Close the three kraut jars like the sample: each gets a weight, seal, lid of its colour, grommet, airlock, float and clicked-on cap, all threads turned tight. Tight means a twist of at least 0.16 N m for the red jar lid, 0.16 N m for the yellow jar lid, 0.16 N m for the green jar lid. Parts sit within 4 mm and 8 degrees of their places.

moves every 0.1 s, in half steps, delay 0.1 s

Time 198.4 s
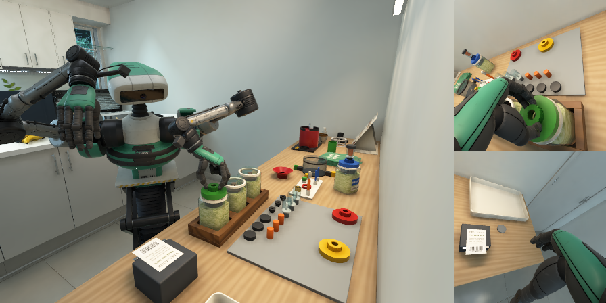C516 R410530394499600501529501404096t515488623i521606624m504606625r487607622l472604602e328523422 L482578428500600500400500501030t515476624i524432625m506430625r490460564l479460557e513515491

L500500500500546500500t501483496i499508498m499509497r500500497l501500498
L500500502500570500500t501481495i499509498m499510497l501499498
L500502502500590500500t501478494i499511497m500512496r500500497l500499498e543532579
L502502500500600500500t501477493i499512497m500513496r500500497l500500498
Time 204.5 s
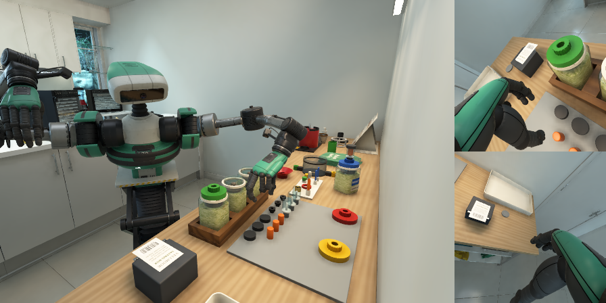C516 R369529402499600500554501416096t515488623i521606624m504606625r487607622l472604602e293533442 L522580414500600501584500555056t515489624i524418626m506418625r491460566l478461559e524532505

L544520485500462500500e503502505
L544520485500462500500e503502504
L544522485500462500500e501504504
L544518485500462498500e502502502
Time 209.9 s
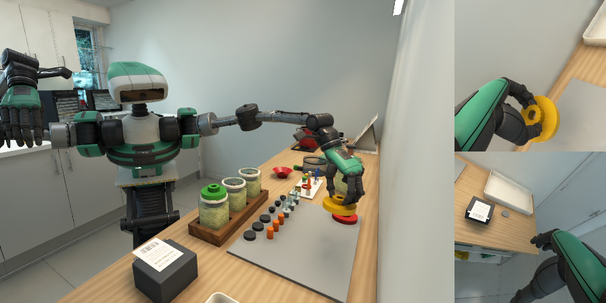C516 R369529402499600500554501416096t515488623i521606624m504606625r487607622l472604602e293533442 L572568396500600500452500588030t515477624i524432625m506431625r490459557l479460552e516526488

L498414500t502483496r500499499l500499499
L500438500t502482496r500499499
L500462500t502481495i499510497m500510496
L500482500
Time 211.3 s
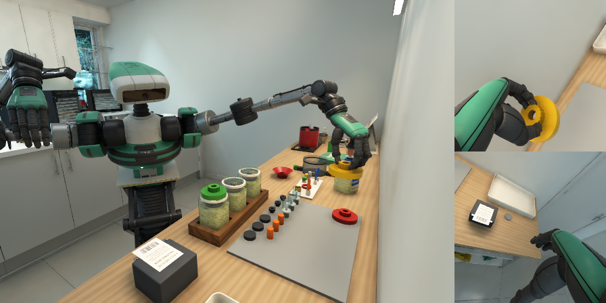C516 R380530402500600500559501420096t515488623i521606624m504606625r487607622l472604602e305533437 L583550410500600501446499584030t515476624i524432625m506431625r490457556l478458551e519523495

B486533566
B486533567
L494494501 B488530561
B490524551
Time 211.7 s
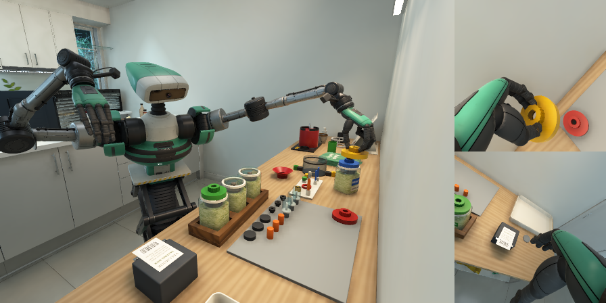C516 R416529413499600500574501433096t515488623i521606624m504606625r487607622l472604602e335533431 L614551460499600500431499572030t515476624i524432625m506431625r490457556l478458551e533523529

B493518537
B496510520
hold
hold
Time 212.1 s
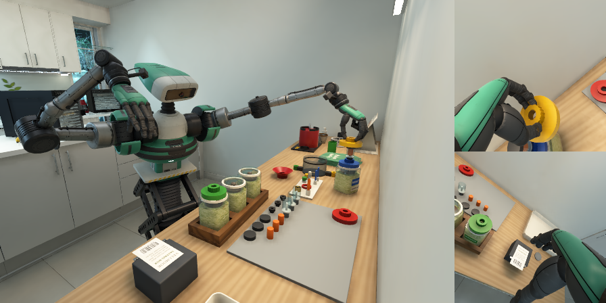C516 R432529420499600499580501440096t515488623i521606624m504606625r487607622l472604602e345533431 L624551485499600500424500566030t515476624i524432625m506431625r490457556l478458551e536523543

hold
hold
hold
L484502499500494500500
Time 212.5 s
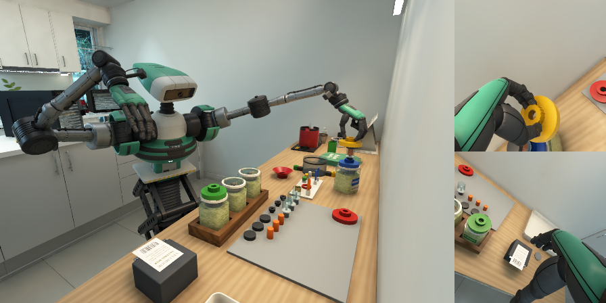C516 R431530419499600500580501440096t515488623i521606624m504606625r487607622l472604602e345533431 L623551484500600500425500566030t515476624i524432625m506431625r490457556l478458551e536523542

L459504490500490500500
L436508485500484500500
L419512482500480500500
L405514477500476500500
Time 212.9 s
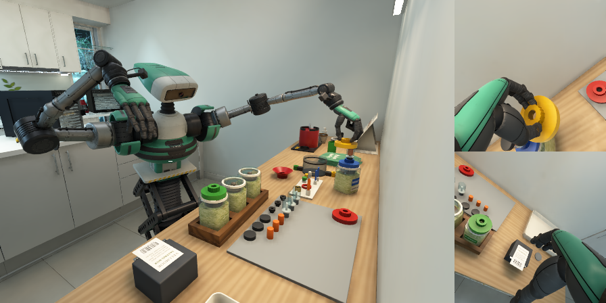C516 R431529419499600500580501440096t515488623i521606624m504606625r487607622l472604602e345533431 L613552482500600501419500558030t515476624i524432625m506431625r490457556l478458551e537519560

L395514475498472502500
L390514474498470502500e500502529
L388514474500470502500e500504512
L388516474500472502500
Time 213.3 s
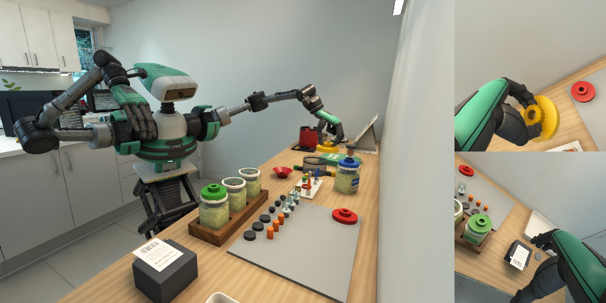C516 R431529419499600500580501440096t515488623i521606624m504606625r487607622l472604602e345533431 L591555477500600499409500540030t515476624i524432625m506431625r490457556l478458551e537518567

L388516472500472502500
L388514472502470502500
L388514474502470502500e490472461
L388516474500470502500e486468454
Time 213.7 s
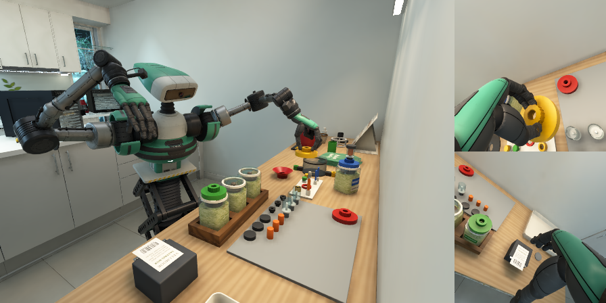C516 R431529419499600500580501440096t515488623i521606624m504606625r487607622l472604602e345533431 L568559472501600499402501520030t515476624i524432625m506431625r490457556l478458551e535515562

L388516474500470502500e483468446
L388516474502472502500
L388516472502472502500e475472430
L388516472501470504500e466466425
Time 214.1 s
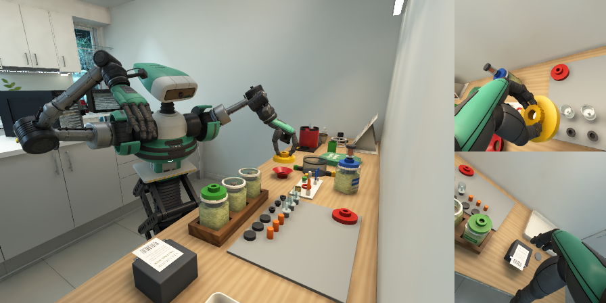C516 R431530419499600500580501440096t515488623i521606624m504606625r487607622l472604602e345533431 L544562467501600499400501498030t515476624i524432625m506431625r490457556l478458551e531508550

L386516474501470504500e461472422
L388514474500470502500e461482420
L388516474500472502500e457488419
L393514475500472502500e444478426
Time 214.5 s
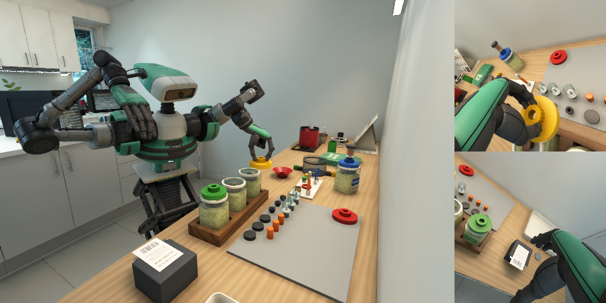C516 R431529419499600500580501440096t515488623i521606624m504606625r487607622l472604602e345533431 L521566461501600499403500476030t515476624i524432625m506431625r490457556l478458551e522503533

L401514478500474502500e439478431
L421508482500480502500e444480448
L447506489500486502500e461488467
L474504495
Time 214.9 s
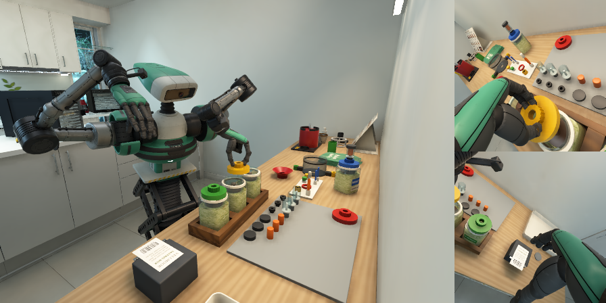C516 R431529419499600500580501440096t515488623i521606624m504606625r487607622l472604602e345533431 L501568457500600500408500460030t515476624i524432625m506431625r490457556l478458551e511499522

L492500500
hold
hold
hold
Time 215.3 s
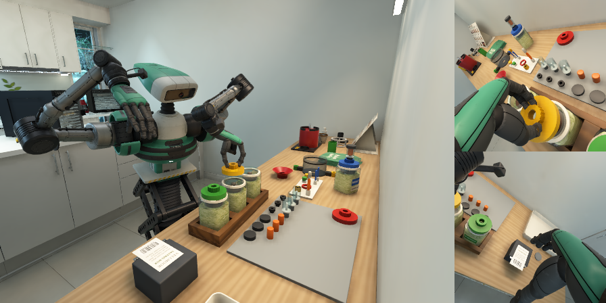C516 R431529419499600500580501440096t515488623i521606624m504606625r487607622l472604602e345533431 L499569457500600500409500458030t515476624i524432625m506431625r490457556l478458551e510499521

L500500500500498500500
L502504498
L503516495500500500500
L503526495
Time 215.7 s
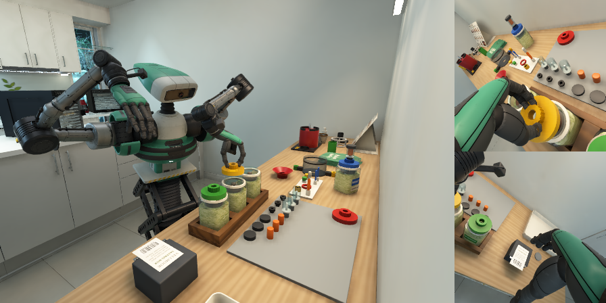C516 R431529419499600500580501440096t515488623i521606624m504606625r487607622l472604602e345533431 L500569457500600500410500457030t515476624i524432625m506431625r490457556l478458551e511500521

L501530496
L501528496
L502524498
L502518500
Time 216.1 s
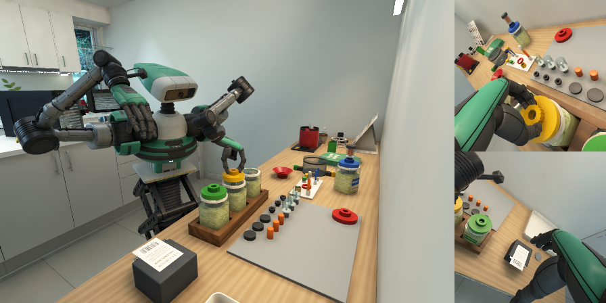C516 R431529419499600500580501440096t515488623i521606624m504606625r487607622l472604602e345533431 L500576456500600500409500458030t515476624i524432625m506431625r490457556l478458551e511503519

L500510502
hold
L500504500t503477493m499512496
hold
L500504500500506500500t503476493
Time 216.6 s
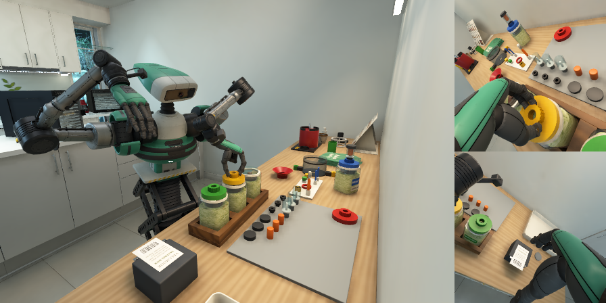C516 R431529419499600500580501440096t515488623i521606624m504606625r487607622l472604602e345533431 L500577456500600500409500458030t515476624i524433625m506431625r490457556l478458551e511503518

L500504500500528500500
L500504500500554500500e516488529
L500504500500580500500
L502504500500598500500
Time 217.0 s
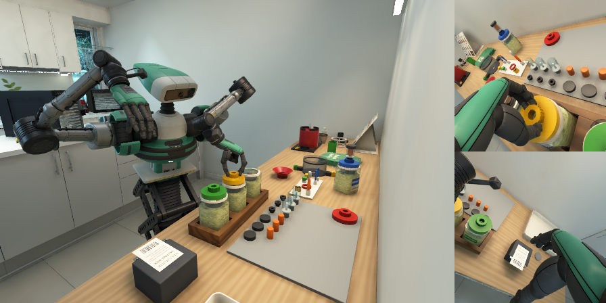C516 R431529419499600500580501440096t515488623i521606624m504606625r487607622l472604602e345533431 L500577456500600500401500484030t516476624i524432625m506432625r490457556l478458551e515501524

L502504500500606500500e548502576
L502504500500606498500
L502506500502606498500
L502506500502608498500t501476493e555538589
